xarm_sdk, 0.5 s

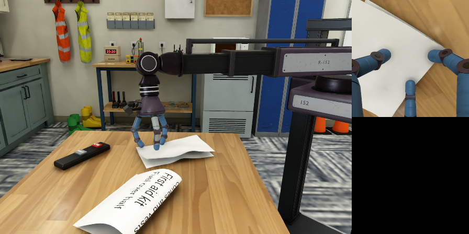R 683 -310 925, 8 19 -98, -40 -89 -20, 62, tips 0 -41 147, 33 19 147, -33 19 147. Camera 1148 289 1260, -65 -69 -31, -73 68 1
arm.set_servo_cartesian([682.9, -309.9, 925.2, -168.2, -0.1, -24.1])
arm.set_gripper_position(370)
arm.move_thumb(0.0, -41.0, 146.6)
arm.move_index(32.7, 19.1, 146.8)
arm.move_middle(-32.8, 19.0, 146.9)

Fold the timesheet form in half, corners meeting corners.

arm.set_servo_cartesian([682.8, -310.0, 918.5, -168.3, 0.0, -24.1])
arm.move_thumb(0.0, -41.1, 146.5)
arm.move_index(32.8, 19.2, 146.8)
arm.move_middle(-32.9, 18.5, 146.9)
